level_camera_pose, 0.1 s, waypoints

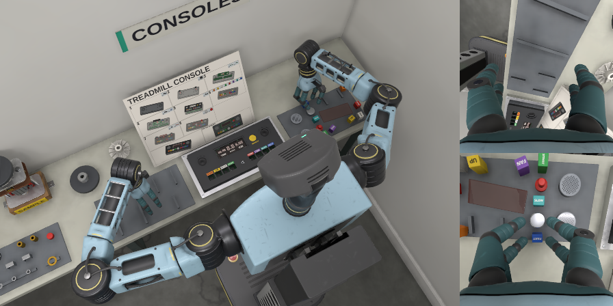R 300 1370 780, 19 93 -32, -86 0 -51, 30, tips 19 -24 131, 19 23 131, -19 23 131, -19 -23 131. L -289 1304 397, 0 100 0, -68 0 73, 112, tips 19 66 131, 19 -66 131, -19 -66 131, -19 66 131. Base. Camera 1435, 0 92 38, 100 0 0
R575842445519593468414500449030t500500500i500500500m500500500r500500500 L428826349500600500432500573112t500500500i500500500m500500500r500500500 B500500500

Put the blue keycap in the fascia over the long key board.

R575849445519593468414500449030i500501500m500501501 Lr500499501
